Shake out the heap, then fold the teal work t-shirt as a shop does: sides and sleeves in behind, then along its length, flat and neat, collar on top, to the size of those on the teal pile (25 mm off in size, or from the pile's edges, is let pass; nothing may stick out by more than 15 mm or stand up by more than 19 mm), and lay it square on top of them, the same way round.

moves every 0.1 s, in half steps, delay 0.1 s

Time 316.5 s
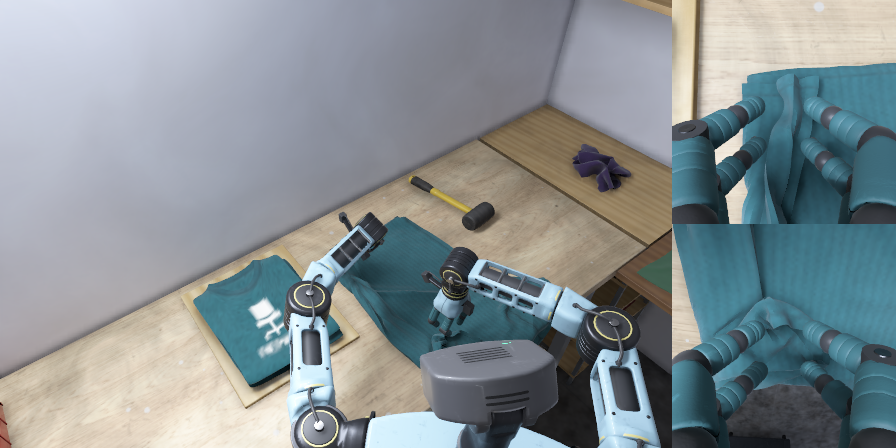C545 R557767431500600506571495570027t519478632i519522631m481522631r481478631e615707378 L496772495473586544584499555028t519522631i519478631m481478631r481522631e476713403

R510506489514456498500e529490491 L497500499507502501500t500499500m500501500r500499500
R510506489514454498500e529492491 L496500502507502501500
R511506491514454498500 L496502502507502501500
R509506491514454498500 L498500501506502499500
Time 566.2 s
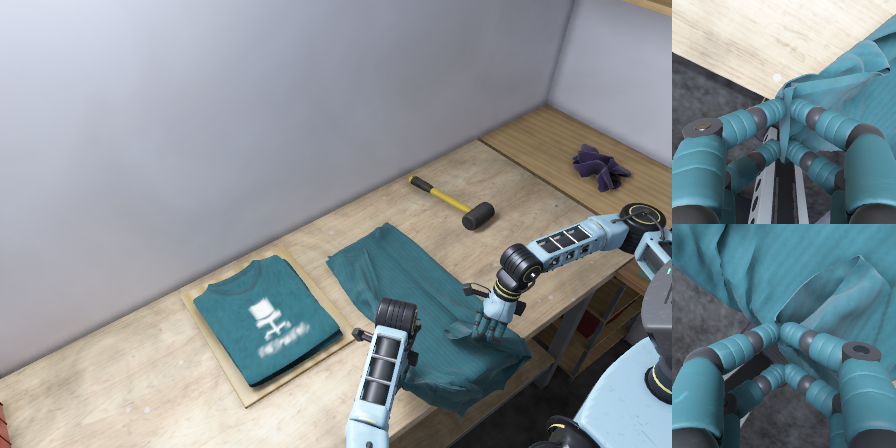C545 R574765418473595481521525595000t518491629i519505628m481505628r481495628e662714453 L519752387500600500547500588000t518510629i519495627m481492628r481507628e503707312

R487532486504488505500
R491520491502492504500
R497510495
R499504498501498502500
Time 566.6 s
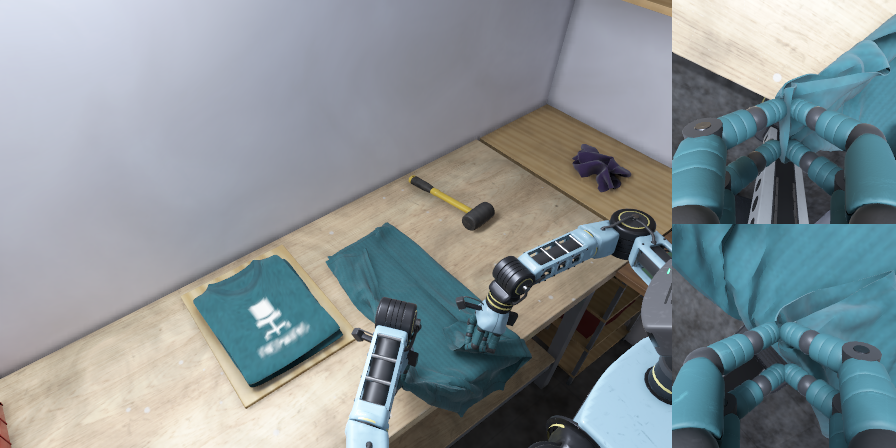C545 R571771415472594481512523597000t518491629i519505628m481505628r481495628e658717452 L519752387500600500547500588000t518510629i519495627m481492628r481507628e503707312

hold
hold
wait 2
R504498500
R505498502
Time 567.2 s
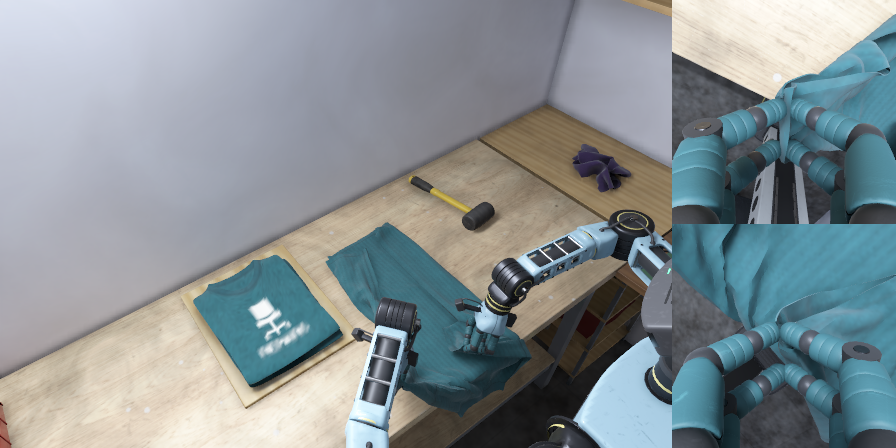C545 R571772415472594481511523597000t518491629i519505628m481505628r481495628e658718452 L519752387500600500547500588000t518510629i519495627m481492628r481507628e503707312

hold
R504500500
hold
hold
R503500497
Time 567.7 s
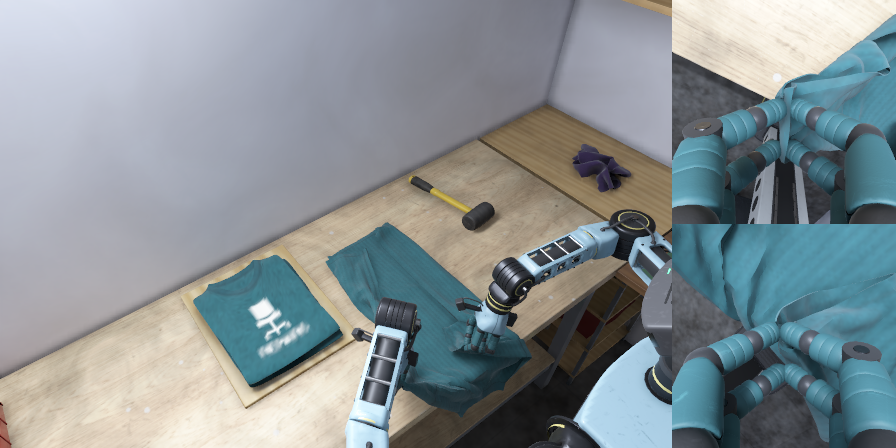C545 R571772416472594481511523597000t518491629i519505628m481505628r481495628e658718452 L519752387500600500547500588000t518510629i519495627m481492628r481507628e503707312

R501502493502498499500
R499506489505496496500
R497510484506494495500
R494514483506494495500
R494516483506492495500
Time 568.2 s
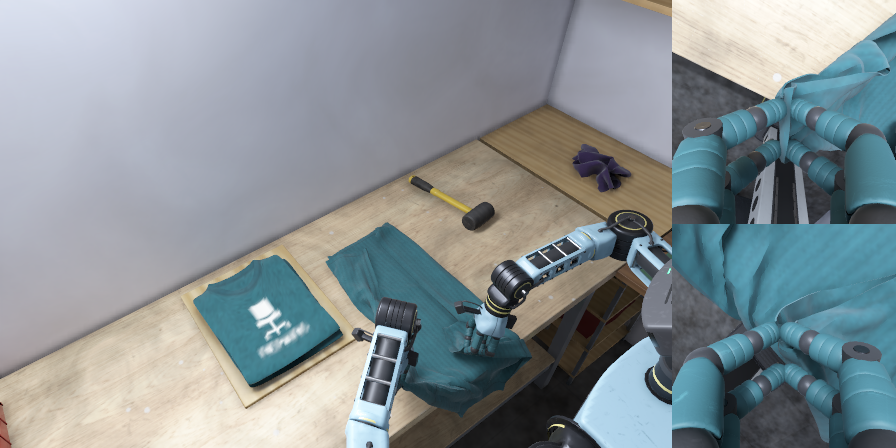C545 R571773414474595482509521597000t518491629i519505628m481505628r481495628e656718452 L519752387500600500547500588000t518510629i519495627m481492628r481507628e503707312

R495518485508492494500
R496518486508492494500
R494520487508494494500
R493522490506494495500e472498491
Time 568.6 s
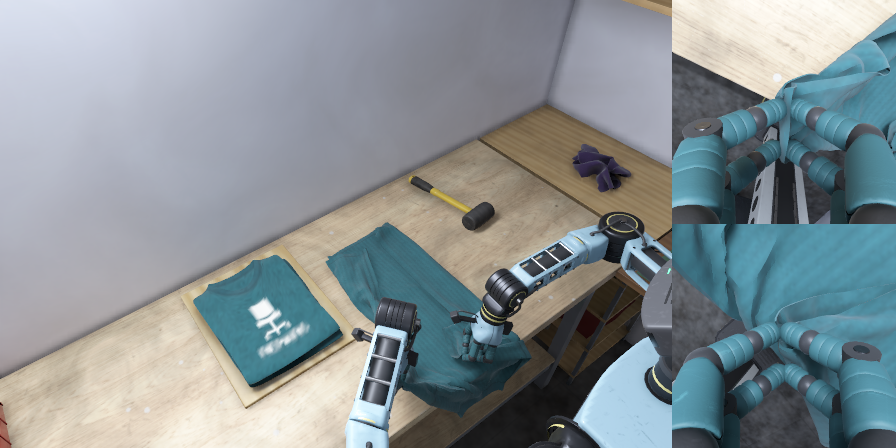C545 R569776412478596485506517598000t518491629i519505628m481505628r481495628e651718451 L519752387500600500547500588000t518510629i519495627m481492628r481507628e503707312

R494526492506494495500
R495528494506494495500
R495532494506494495500
R495532494506494495500
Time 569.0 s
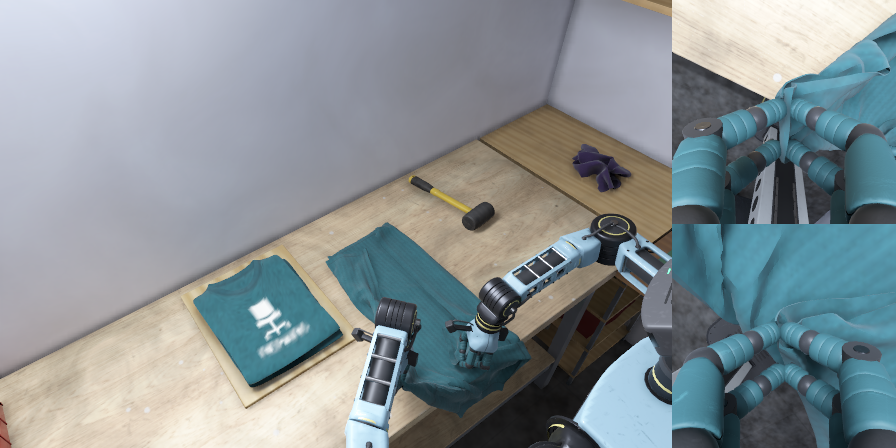C545 R568780410482598488503513599000t518491629i519505628m481505628r481495628e647718449 L519752387500600500547500588000t518510629i519495627m481492628r481507628e503707312

R497528495505494496500
R498518496503496497500
R501510497
hold
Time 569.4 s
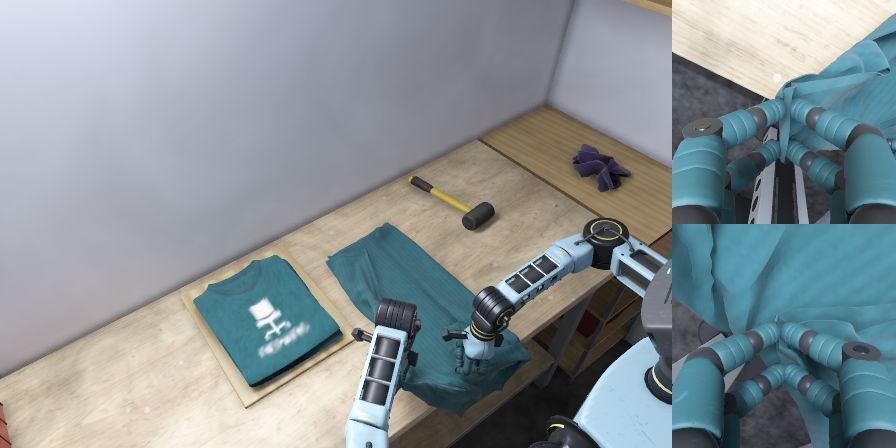C545 R567785410485598490500510599000t518491629i519505628m481505628r481495628e643719448 L519752387500600500547500588000t518510629i519495627m481492628r481507628e503707312

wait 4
Ri500475484m500475483r500525483
Rt500517491i500477485m500476485r500523485
Rt500515493i500480488m500479488r500520488
Rt500512495i500484491m500483491r500516491
Rt500511495i500485492m500485492r500515492
R504500498t500508497i500490495m500490495r500510495
Rt500499500i500502500m500501500r500498500
R503500497t501494501i500510502m500509502r500490502
